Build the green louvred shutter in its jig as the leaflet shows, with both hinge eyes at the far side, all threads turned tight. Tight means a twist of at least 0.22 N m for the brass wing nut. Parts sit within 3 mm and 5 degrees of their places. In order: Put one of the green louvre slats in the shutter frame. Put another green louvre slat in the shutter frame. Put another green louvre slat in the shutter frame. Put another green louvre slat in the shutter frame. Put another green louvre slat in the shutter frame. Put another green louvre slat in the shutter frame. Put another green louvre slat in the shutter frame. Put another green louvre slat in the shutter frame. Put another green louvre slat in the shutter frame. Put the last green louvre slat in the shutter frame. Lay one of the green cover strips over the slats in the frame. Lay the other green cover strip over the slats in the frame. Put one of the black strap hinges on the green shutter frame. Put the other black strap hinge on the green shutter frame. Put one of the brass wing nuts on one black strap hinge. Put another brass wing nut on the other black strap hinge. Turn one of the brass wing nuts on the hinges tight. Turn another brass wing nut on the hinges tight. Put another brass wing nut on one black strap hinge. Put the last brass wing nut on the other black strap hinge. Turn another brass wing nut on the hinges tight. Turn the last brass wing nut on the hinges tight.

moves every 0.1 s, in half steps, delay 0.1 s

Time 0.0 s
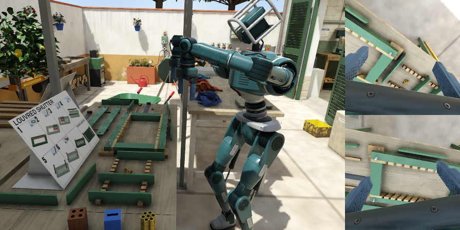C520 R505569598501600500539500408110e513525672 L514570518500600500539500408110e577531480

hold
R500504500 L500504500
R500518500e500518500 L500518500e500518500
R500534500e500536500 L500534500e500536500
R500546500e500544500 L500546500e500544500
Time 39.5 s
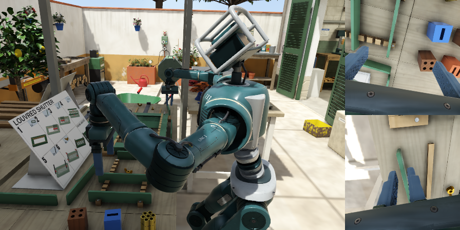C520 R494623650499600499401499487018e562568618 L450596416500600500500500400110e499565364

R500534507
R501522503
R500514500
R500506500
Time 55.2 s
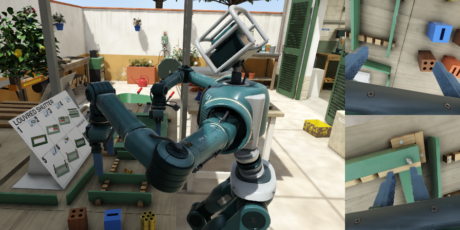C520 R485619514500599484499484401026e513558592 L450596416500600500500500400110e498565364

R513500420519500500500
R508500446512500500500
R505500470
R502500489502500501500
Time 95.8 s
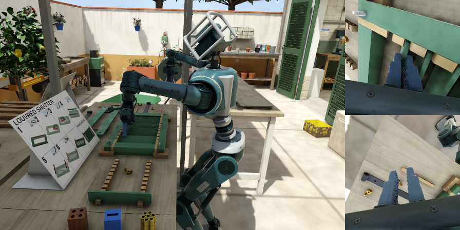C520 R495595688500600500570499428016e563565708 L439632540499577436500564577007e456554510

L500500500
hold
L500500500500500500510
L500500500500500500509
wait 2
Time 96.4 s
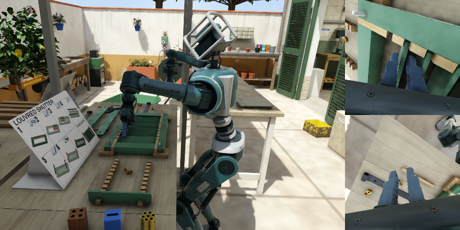C520 R495595688500600500570499428016e563565708 L439632540499577436501564577016e456554510

hold
L499498502
L501496503
L500490507
L500484512
L499476516
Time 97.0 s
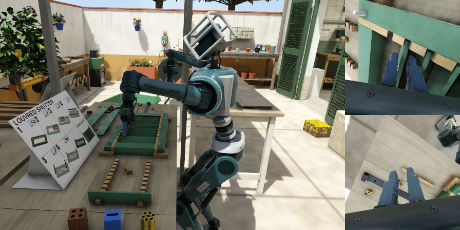C520 R495595688500600500570499428016e563565708 L439631540499577436500564577016e456553510

L501468513
L500464488504500500500
L499464457510500499500
L500472422514500500500
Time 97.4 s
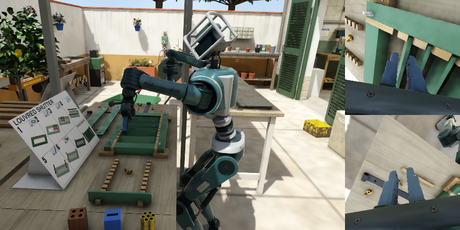C520 R495595688500600499570499428016e563565708 L439624542499578437500563578016e457550509

L499482397517500499510
L499490386519500500500e561498371
L499494383519500500500
L499496386519500500500
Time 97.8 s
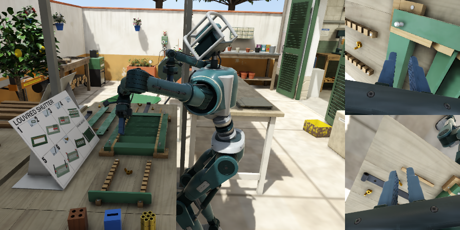C520 R495595688500600499570499428016e563565708 L438620520499585448501552585026e466547483

L499496383517500499500
L499498383517500499500
L499498383519500500500
L499496383517500499500
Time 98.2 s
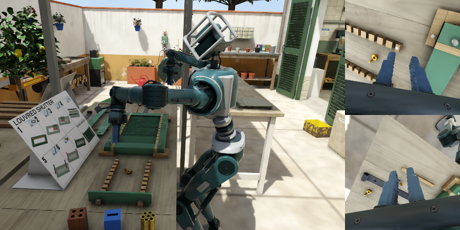C520 R495595688500600499570499428016e563565708 L438619494499592461501539592026e486556458

L499496383517498499500
L497498385517498499500
L497500385516500501500
L499500383516500501500
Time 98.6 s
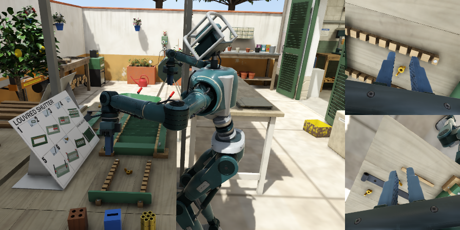C520 R495595688500600499570499428016e563565708 L437618472500596473500527596026e504569447

L497498382519500500500
L497498382519500500500
L498498387516500501500
L498498399514500500500
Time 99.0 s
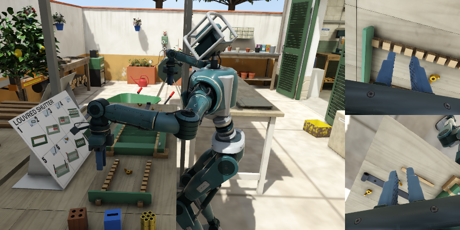C520 R495595688500600499570499428016e563565708 L436618442500599490500510599026e511574445

L497496420512500500500
L496496447506500502500
L496498473
L496498491500500500500
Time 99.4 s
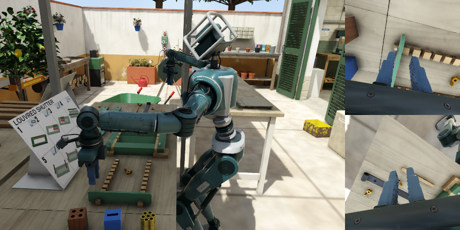C520 R495595688500600499570499428016e563565708 L436617424500600500501500600026e508572446

hold
hold
L503508502498500499492
L508518503
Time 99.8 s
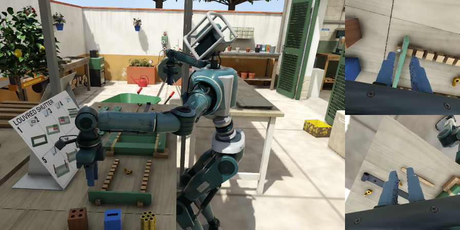C520 R495595688500600500570499428016e563565708 L436617423500600500501500600026e507571446

L512532503
L515540507
L511540505
L506534502
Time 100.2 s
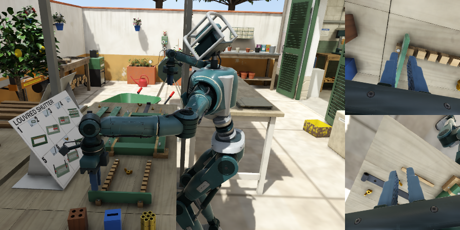C520 R495595688500600500570499428016e563565708 L438623424500600499500501600018e510574445

L504524500
L502512501
L500504500
hold
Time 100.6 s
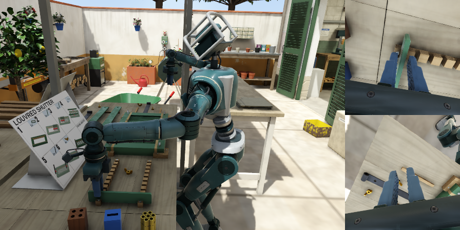C520 R495595688500600500570499428016e563565708 L439629424500600499501501600018e512574445

L500500500500500500482
hold
L500500500
hold
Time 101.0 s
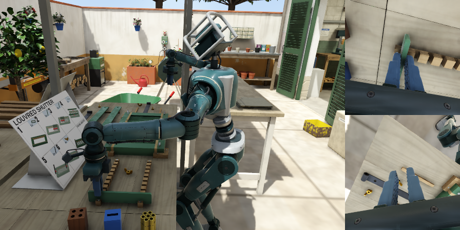C520 R495595688500600500570499428016e563565708 L439629424500600499501501600009e512574445

hold
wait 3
L500492500
L500482500
L501464503
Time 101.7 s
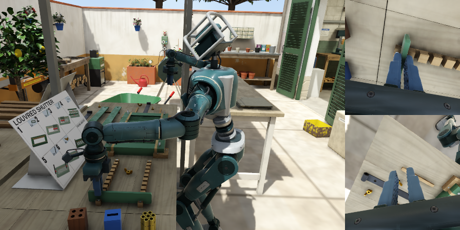C520 R495595688500600500570499428016e563565708 L439629424500600499501501600007e512574445

L499450509
L498446529496500500500
L499448554489500498500
L500458583486498496500
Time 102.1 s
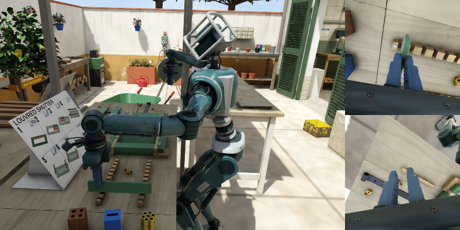C520 R495595688500600500570499428016e563565708 L439619427500600498501502600007e512574445

L498470603483498496500
L499480610482500495500
L498486615482500495500
L496492618482498495500
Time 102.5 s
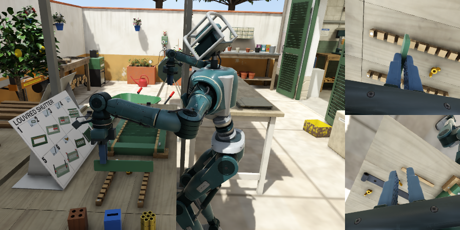C520 R495595688500600500570499428016e563565708 L439612448502599484500516599007e511573445

L498496619482498495500
L498498619482500495500e434456529
L497498617482500495500e423446539
L497498617481498497500e415444552
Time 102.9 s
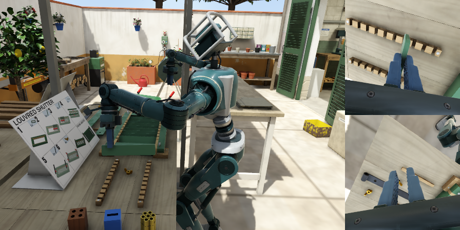C520 R495595688500600500570499428016e563564708 L439610471504596471499529596007e499566449

L499502618481498497500e410450566
L499504618482500495500e409454580
L497506617482500495500e409462594
L497508617481498497500e414470606
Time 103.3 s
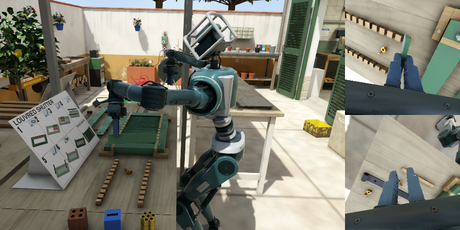C520 R495595688501600500570499428016e563565708 L439610500506589455500545589007e480554464

L499512618482498498500e424464623
L496518614482500498500e436472630
L497522605482500498500e447494628
L497528586487500499500
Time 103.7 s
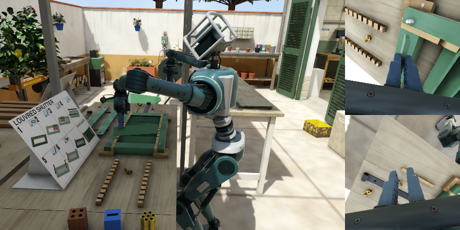C520 R495595688501600500570499428016e563565708 L439613526508581442500558581007e463547491

L498528563491500499500e477508585
L501518536494500498500e490498553
L500508514e498494525
L498504503e501494506
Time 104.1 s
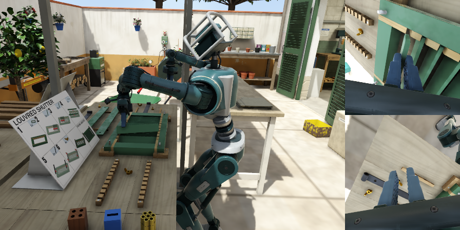C520 R495595688500600500570499428016e563565708 L439618540509576436500565576007e457548510

hold
hold
hold
L501504498
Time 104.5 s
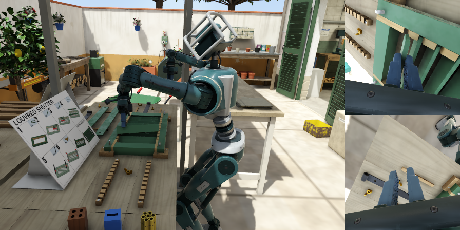C520 R495595688500600500570499428016e563565708 L439619541509576436500565576007e457548511

L502508494
L500514488503500499500
L499518483
L497520482
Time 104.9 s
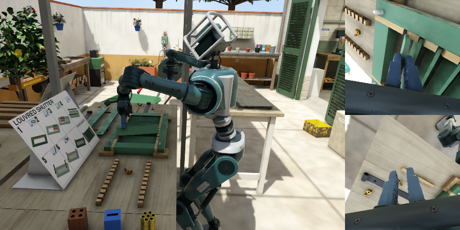C520 R495595688500600499570499428016e563565708 L439621540509577436501564577007e457549510

L496518483499502502500
L498516489500504504500
L499512490500506507500
L499514490501508510500
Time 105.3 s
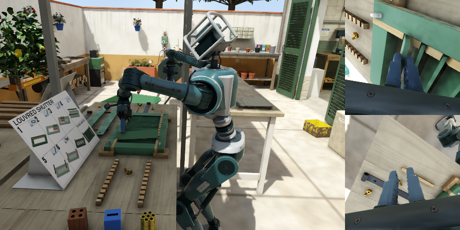C520 R495595688500600499570499428016e563565708 L438625536507576436500564577007e457550507

L501516487501508510500
L500522481
L501526479501502503500
L502522482
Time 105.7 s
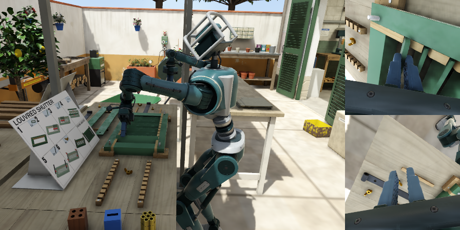C520 R495595688500600499570499428016e563565708 L439629533499577436500564577007e457550505

L500514488
L500506496
hold
hold
hold
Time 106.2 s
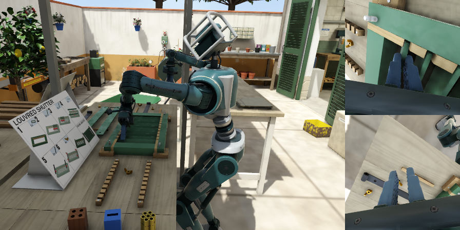C520 R495595688500600500570499428016e563565708 L439632531499577436500564577007e457552503

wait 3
L502500501500500500510
L502500501500500500509
hold
hold
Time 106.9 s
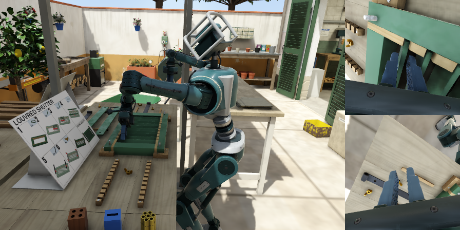C520 R495595688500600500570499428016e563565708 L439632531499577436501564577016e457552503

L499500502
L499498502
L500494504
L501488510
L499480516502498501500
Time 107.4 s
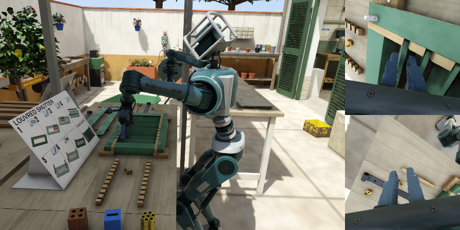C520 R495595688500600500570499428016e563565708 L439631532499577436500564577016e457552503

L497470524501496503500
L489464533506488509500
L475464539514476519500
L463472540519462526500
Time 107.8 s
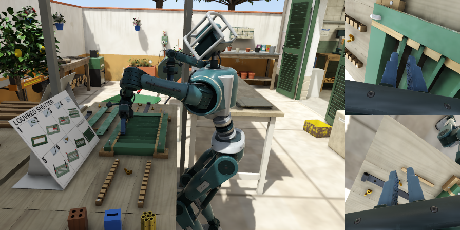C520 R495595688500600499570499428016e563565708 L437624538499579439492561579016e458549506

L450482542525450532500
L443492542530442535540e502496501
L442498539532438532540
L443500542531436529540
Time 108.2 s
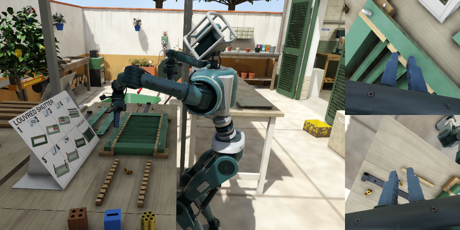C520 R495595688500600500570499428016e563565708 L426621547500590456448537577021e458548507

L441502541531434527533
L441504541531432522500
L443506542531432518500
L445510541530434512500
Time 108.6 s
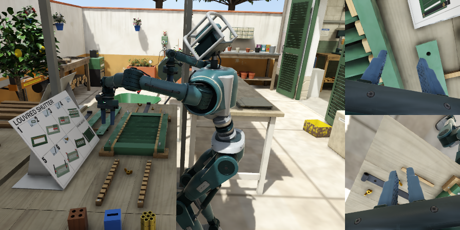C520 R495595688500600500570499428016e563565708 L413621557500598479411509544057e457551508

L448512538528440508500
L458514528521452504500
L474512519515468502500
L488508511508482503500
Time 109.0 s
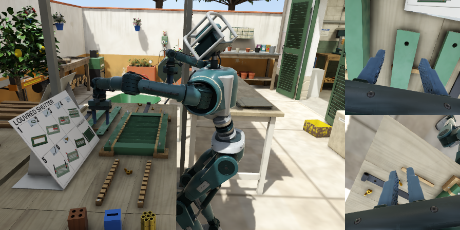C520 R495595688500600500570499428016e563565708 L403624564501600498400501504058e455556512

L495504504
hold
hold
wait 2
L500506504
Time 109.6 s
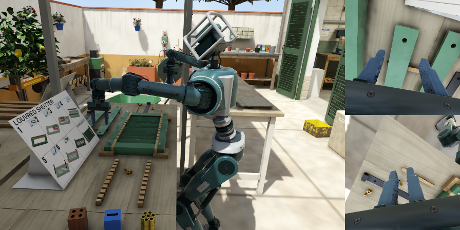C520 R495595688500600500570499428016e563565708 L402625565500600500400500499058e455557512

L500516512
L501532517
L500542522
L500542519
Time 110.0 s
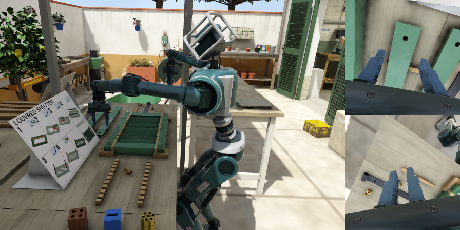C520 R495595688500600500570499428016e563565708 L402628567500600500400500499058e454559514

L501536513
L501522506
L500512500
hold
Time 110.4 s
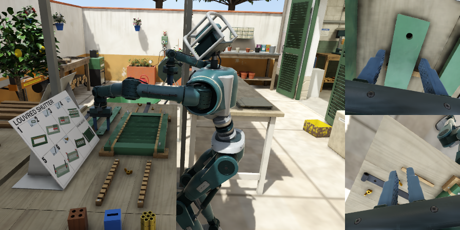C520 R495595688500600500570499428016e563565708 L403636570500600500400500499058e454563518

hold
L500500500501500498460
L500500500501500498460
L499500502500500500460
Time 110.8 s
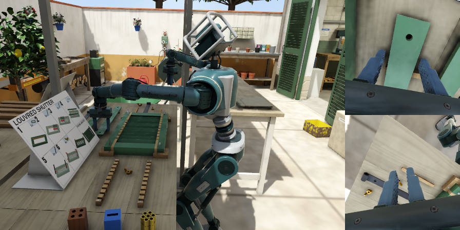C520 R495595688500600500570499428016e563565708 L402637570500600500400500499058e454564518

L499500502500500500460
L500500500500500500490
L501500498500500500490
L500500500500500500490
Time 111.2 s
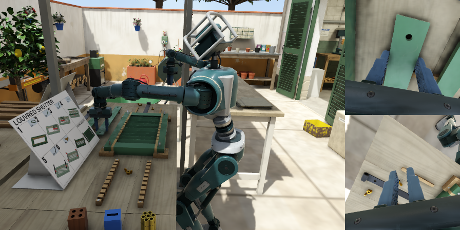C520 R495595688500600499570499428016e563565708 L402637570501600500400501499044e454564518

L500500500
hold
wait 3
L500490500
L502480501
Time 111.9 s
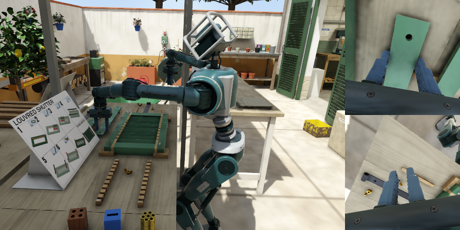C520 R495595688500600500570499428016e563565708 L402636570501600500400501499044e454564518

L508460503502502501500
L517444506502508501500
L539438513503516499500e507452481
L560442521501524498500e509454478
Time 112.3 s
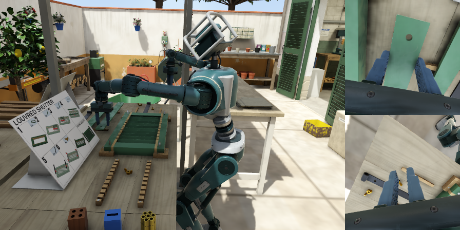C520 R495595688500600500570499428016e563565708 L405627571500600500400500504044e454559516

L575454527501530498500e511464476
L585466530501534498500
L589476528501536498500
L588482530504536498500
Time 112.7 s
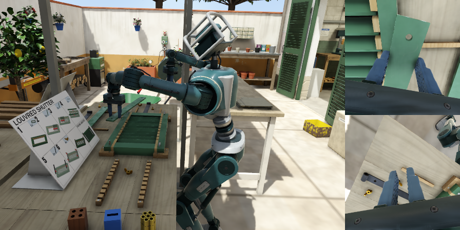C520 R495595688501600499570499428016e563565708 L420618576500600500403500524044e457550511

L589488531504536498500
L589490531502536497500
L589492531502536497500
L586494529503534499500
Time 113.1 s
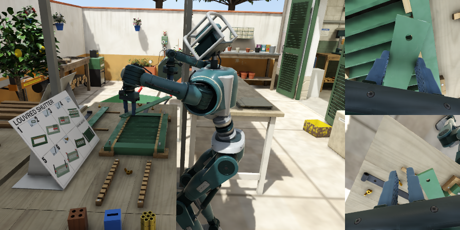C520 R495595688500600499570499428016e563565708 L443615583501600501416501554044e458547509

L575496527503530499500
L560498521502524497500
L537500512502514497500
L518500505501506498500
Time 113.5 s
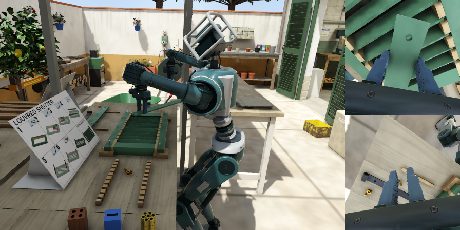C520 R495595688500600499570499428016e563565708 L458614588502600502429500570044e458545512

hold
L502498501
hold
hold
hold
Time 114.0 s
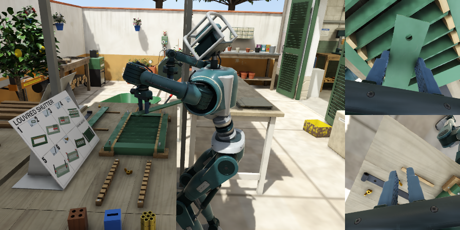C520 R495595688500600500570499428016e563565708 L459614588502600502430500571044e458545513

B500499506
B500498516
B500497528
B499497539
